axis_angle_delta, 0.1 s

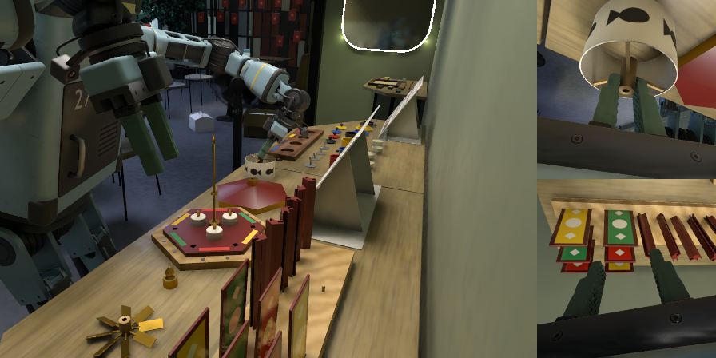R 363 -360 313, 33 0 -94, -1 100 0, 48. L 412 397 80, -50 -3 -86, 7 -100 0, 16. Base. Camera 532 -796 468, -7 93 -37, 99 9 4

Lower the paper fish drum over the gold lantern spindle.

right position: 0.0 0.0 0.0
left position: 0.0 -0.1 0.5; rotation: -0.36 -0.89 -0.28 0.1; gripper: 0.0
base: 0.0 0.0 0.0
